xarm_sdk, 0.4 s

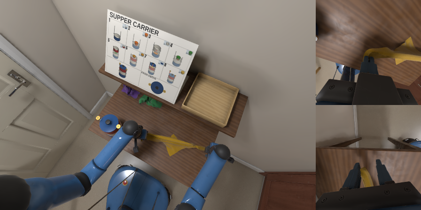R 546 -292 58, 13 0 -99, -98 -18 -13, 40. L 424 104 109, 8 -15 -98, 32 -93 17, 2. Base. Camera 293 -51 1037, 36 17 -92, 47 -88 2
right.set_servo_cartesian([545.6, -291.7, 58.4, -172.5, -1.1, -79.7])
right.set_gripper_position(361)
left.set_servo_cartesian([424.3, 103.9, 108.5, 170.0, -1.6, 19.5])
left.set_gripper_position(20)
base.move(0.0, 0.0, 0.0)

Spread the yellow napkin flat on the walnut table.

right.set_servo_cartesian([545.5, -291.6, 58.6, -172.2, -1.2, -79.9])
right.set_gripper_position(358)
left.set_servo_cartesian([424.8, 104.2, 107.7, 170.3, -1.4, 19.9])
left.set_gripper_position(0)
base.move(0.0, -0.1, 0.0)
